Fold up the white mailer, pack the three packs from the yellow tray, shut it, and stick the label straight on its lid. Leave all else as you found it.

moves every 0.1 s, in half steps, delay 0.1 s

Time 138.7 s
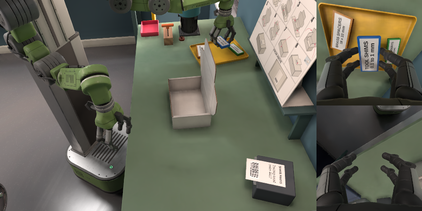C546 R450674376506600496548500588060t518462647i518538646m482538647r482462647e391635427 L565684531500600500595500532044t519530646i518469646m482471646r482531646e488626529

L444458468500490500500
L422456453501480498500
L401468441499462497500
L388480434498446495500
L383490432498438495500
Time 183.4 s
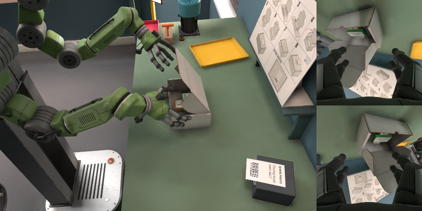C546 R503663396557564552450476583121t518432647i518569647m482569647r482431647e400651375 L499663472562564455540523589120t518567647i518431647m482432647r482568647e395654482

R547446456453454489500t500495499i500503500m500503500r500497500 L577500557543548493500t500505500
R547426484449452483500t500498500 L595504532547550488500t500501500
R545412500446450479500 L605508516551552485500
R545408506445452477500 L609508511552552481500
R544412513445454477500 L610510508553550479500
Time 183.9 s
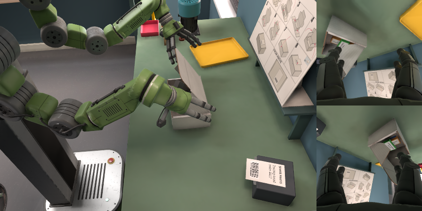C546 R516646388545579542418518555126t519426647i518574647m482574647r482426647e425637372 L522665483547578458577486562126t518574647i518426647m482426647r482574647e426642490

R543418523448458480500 L607510506550548481500
R537440548454466485500 L586508505542540484500
R531462576461478490500 L561504504530528488500
R524478599466486494500 L530504501518514492500
R520484610469490497500 L509500499
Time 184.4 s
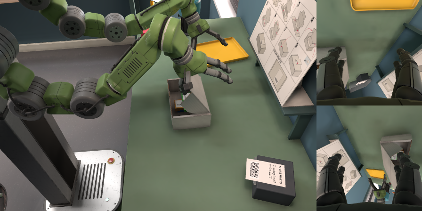C546 R527631400546586521411544514126t519426647i518574647m482574647r482426647e439626384 L545667486544585470590460520126t518573647i518426647m482426647r482574647e443631490

R519490612471492498500
R518492605474494496500
R515494585480494497500
R509496555485496499500
R503496525
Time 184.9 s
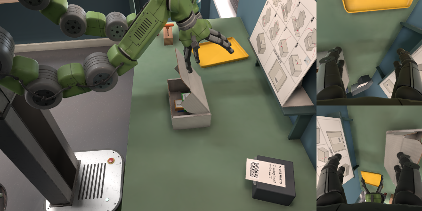C546 R532629425547588504412547496126t519426647i518574647m482574647r482426647e444619402 L546668486545585472589459520126t518573647i518426647m482426647r482574647e443632489

hold
R497498497
hold
hold
hold
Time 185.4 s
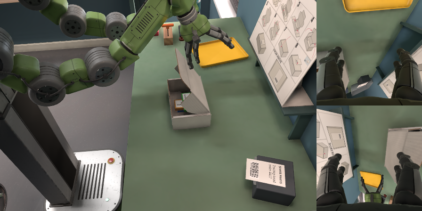C546 R532629427547588502412547495126t519426647i518574647m482574647r482426647e444618403 L546668486545584472589459520126t518573647i518426647m482426647r482574647e443632489

R497502497 L498500499
R497502497
hold
L497498497
hold
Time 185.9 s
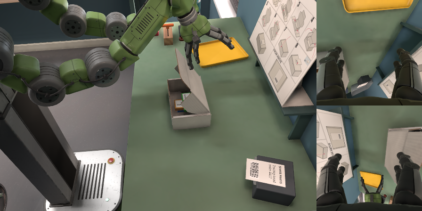C546 R532629427547588502412547496126t519426647i518574647m482574647r482426647e444619403 L546668486545585472589459520126t518573647i518426647m482426647r482574647e443632489

hold
R490502498 L503500497
R484506498 L509504493
R474512496500498500500 L518510487
R465518497 L523514483
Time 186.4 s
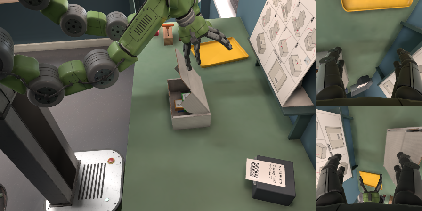C546 R530631427547588503412547495126t519426647i518574647m482574647r482426647e442621402 L548670485545585472589459520126t518573647i518426647m482426647r482574647e445630489

R456526496 L527516480
R452532497 L528518472501498498500
R450542496 L527522452
R450550496 L525524428
R453554495 L520522413
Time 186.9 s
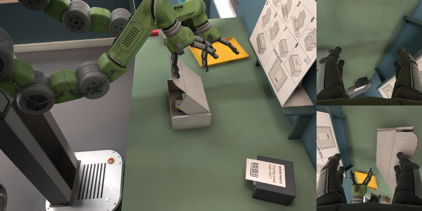C546 R518641427547588503412547495126t519426647i518574647m482574647r482426647e432632400 L556676474546584472589459520126t518573647i518426647m482426647r482574647e450626484

R457558494 L511518404
R459560495m500501499 L503514403
R463562497i500501500 L497512407
R465562497 L494508410
R468562499e464546487 L493508412e501494475
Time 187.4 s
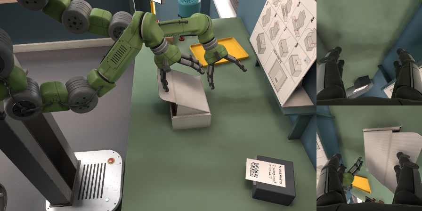C546 R508657426547588503412547495126t519426647i518573647m482574646r482426647e420643396 L558680450546584472589459520126t518573647i518426647m482426647r482574647e452625472

R471560498i500502499 L489506427e496498464
R475556497e483520494 L483506449e492510476
R477552498e469526486 L478504473e495506490
R478552500i500503498e484516492 L478502490e487518495
R481550499e473524487 L484500498e494512500
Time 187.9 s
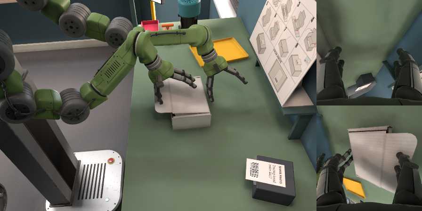C546 R502671425546589503412546495126t519426647i518573647m482574646r482426647e411652393 L554682438546584472589458521126t518573647i518426647m482426647r482574647e449627467

R485548499e486514492 Le500508500
R491546501i500503499e482518491 Le504496501
R496548500i500500501m500501500
R496542500
R498538499i500497502
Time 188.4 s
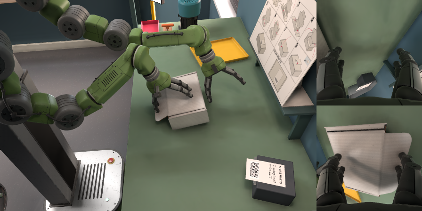C546 R499683425546589503411546495126t519426647i518578645m482577645r482426647e407656391 L553682437546584472589458521126t518573647i518426647m482426647r482574647e448628467

R500536500i500496502m500497502
R503534499i500495502m500496502
R504522500m500496502
R506506502
R502486501
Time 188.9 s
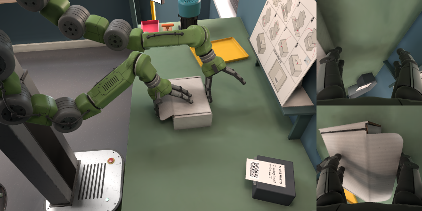C546 R500689425546589503411546495126t519426647i518574647m482575646r482426647e406657390 L554682438546584472589459520126t518573647i518427647m482426647r482574647e448628467

R500470500
R502458501i500497501m500496502 Li500497499
R504452501501500498500 Li500496498
R507450503m500495502 Li500495498
R512452502m500494502 Li500494497m500500499
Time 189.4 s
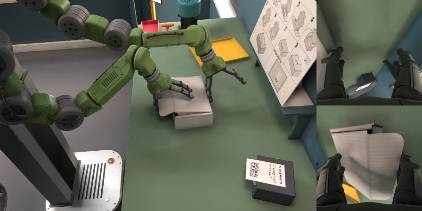C546 R501680425546588503412547494126t519426647i518575646m482577646r482426647e408655391 L554682438546584472588458520126t518573647i518430648m482427647r482574647e448628467

R523458502i500496501m500493502 Li500492497m500499499
R531464503 Li500491496
R540476502i500495502m500492503
R544486502i500495502 Li500490495m500497499
R542494503i500495502m500492503 Li500489495
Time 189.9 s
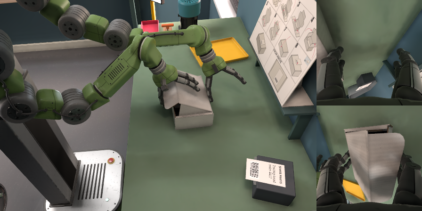C546 R509673426546589503412546494126t519426647i518574646m482575646r482426647e416650394 L554682438546584472588458520126t518574647i518429648m482427647r482574647e448628467

R535498503 Li500489495
R525504501 Lm500498499
R513508501 Li500490495m500500499
R504510501 Lm500501500
R502512501i500499501m500496502
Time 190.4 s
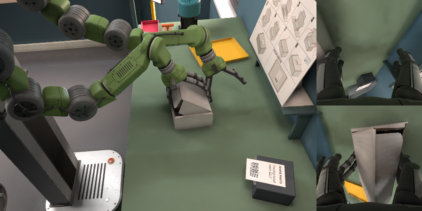C546 R514674426546589503411546494126t519426647i518572647m482573647r482426647e420649395 L554682438546584472588458520126t518574647i518427647m482426646r482574647e448629467

hold
hold
Ri500499501m500496502
hold
L496500500
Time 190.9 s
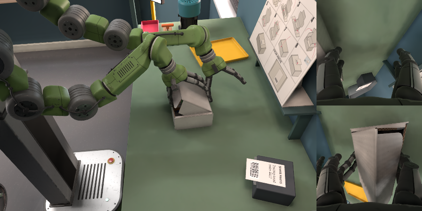C546 R514674426545589503411545494126t519426647i518573647m482573647r482426647e421648395 L554682438547584472588458520126t518574647i518427647m482426646r482574647e448628467

Ri500499500m500496502 L499496515
L503492531501498503500i500490496
L510486557501496503500i500491496
Ri500501500m500497501 L517480575499496502500
L515470578496498505500i500503502
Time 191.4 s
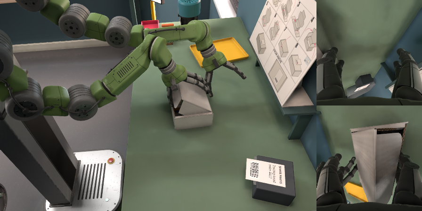C546 R514674426545589503411545494126t519426647i518572647m482573647r482426647e421648395 L556679448546584473588459522126t518574647i518417643m482426646r482574647e450626471

Rm500498501 L504458568496500509500i500508504
Rm500498501 L488442549497502514500
Ri500501500 L469434531495506518500i500505502
Re493506497 L447440510495506513500e487508512
Rm500498501 L428452498497504507500
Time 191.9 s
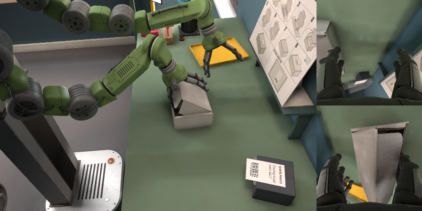C546 R515674426545589503411545494126t519426647i518573647m482574647r482426647e421648395 L551665460536588468593469521126t518574647i518425647m482426646r482574647e452621478

Ri500501499 L416464490i500501500
L418470486
L431488485
L447502486
Ri500502499m500498500 L463516490
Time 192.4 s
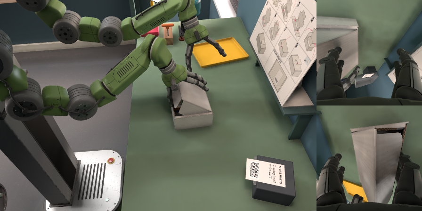C546 R514674426546589503411546494126t519426647i518573647m482573647r482426647e421648395 L532660457535588468593470521126t518574647i518426647m482426646r482574647e438632477

Rm500499500 L472526494
L478530496
R500506500i500502500 L481538495i500495499
R501500498501498496500 L487536495i500492498
R499494497501494496500 L493524497i500491497
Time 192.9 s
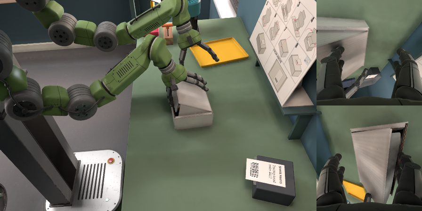C546 R514674426546589504411546494126t519426647i518575646m482575646r482426647e421648395 L527665456534588468594471520126t518573647i518430648m482426646r482574647e434637477

R485490494m500496502 L494510498i500492497
R473488492499498497500 L493506497i500493497
R466486487i500498501 L493508497i500493497
R465486478m500501500 L493512497
R473482464m500502499 L490522498i500494497
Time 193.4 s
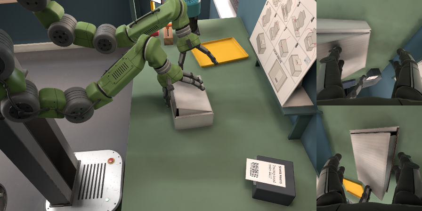C546 R509672423547588505412547492126t519426647i518575647m482572647r482426647e416650393 L527668456534588468594471520126t518574647i518426647m482426646r482574647e432638477

R482478452 L490528498
R486476448 L490532498
R487480450500500500500 L492530499i500497498
R490482464 L494526500
R493488478 L496522499i500499499
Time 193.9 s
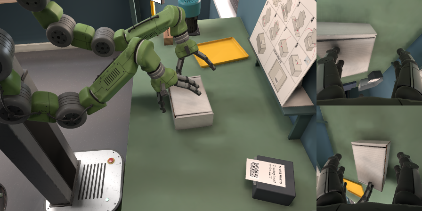C546 R505666411547588505412547492126t519426647i518574647m482574647r482426647e412650388 L525675456534588468594471520126t518574647i518423645m482426646r482574647e429642477

L496516499i500499500
R499500497 Li500500501
L496504499i500500501
L498492499i500500501
L498472499
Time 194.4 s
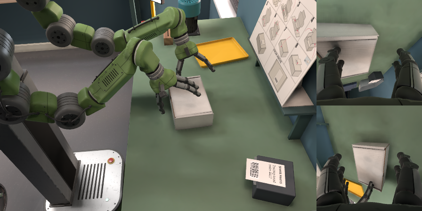C546 R505666410547588505412547492126t519426647i518574647m482574647r482426647e412650388 L525676456533589468594472520126t518574647i518424646m482426646r482574647e430642477

L500452500i500501500
L498454499i500502500
L498466499i500502500
L498482499
hold
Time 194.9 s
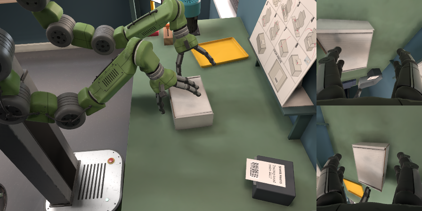C546 R505666410547588505412547492126t519426647i518574647m482574647r482426647e412650388 L525667456535588468593471521126t518574647i518426646m482426646r482574647e431639477

hold
hold
R500498489507510498500t500503500i500497500m500497500r500503500 L489498507501492503500
R504500478516524497500t500508500i500491500m500491500r500509500 L479498516500482506500
R510500463528542494500t500511500i500489500m500488500r500511500 L467500526500470511500
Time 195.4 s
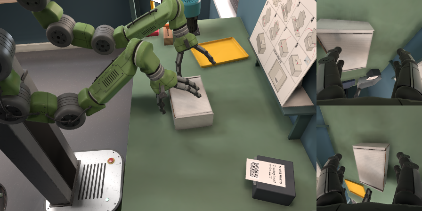C546 R506666408548588505412548501124t519430647i518570647m482570647r482430647e412650386 L523667457534589470593473526126t518574647i518426646m482426646r482574647e429639477

R515500450535558492500t500510500i500490500m500489500r500511500 L457502535503460514500
R517502444540564491500t500508499i500490499m500489499r500511499 L450502541503456514500
R519500443542566490500t500506500i500490500m500489500r500511500 L450502543503454514500
R518502442542568490500t500505500i500489500m500488500r500511500 L451504544504454517500
R519502443542568490500t500506500i500489500m500488500r500512500 L451504544504454517500
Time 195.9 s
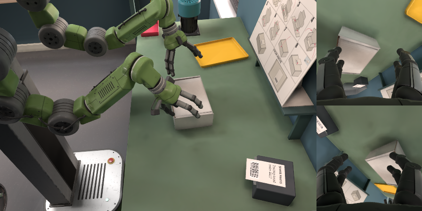C546 R511666394558581506435541564093t519444647i518553647m482551647r482448647e408653382 L511668468532594485578483560126t518574647i518426646m482426646r482574647e421641477

R519502443542568490500t500507500i500489500m500488500r500511500e494502493 L451504544503454516500e481500504
R519500443542568490500t500508500i500489500m500488500r500511500 L451504545503452516500e483498504
R517500444542566490500t500509500i500488500m500488500r500512500 L451504545504454517500
R519502445542566490500t500509500i500488500m500488500r500512500 L451504544504454517500
R519504450543564488500t500509500i500488500m500488500r500512500 L451504544502454518500
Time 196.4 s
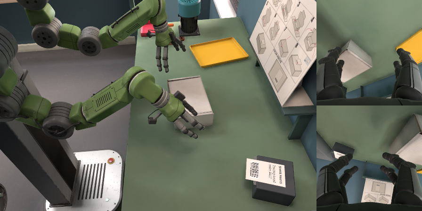C546 R517667379565576499490511599063t518456647i518535647m482533647r482466647e406653379 L498669480522598499548490587126t518574647i518426646m482426646r482574647e414640478

R522502453546560485500t500510500i500488500m500494500r500511500 L453502544503454516500
R525502458552556481500t500512500i500494500m500495500r500506500 L453502544504454517500
R525502462553556477500t500512500i500495500m500496500r500504500 L451502544504454517500
R524504464554554476500t500502499i500497499m500498499r500503499 L455502541503456516500
R526504465554552476500t500504498i500489497m500490497r500510497 L458504538501460513500
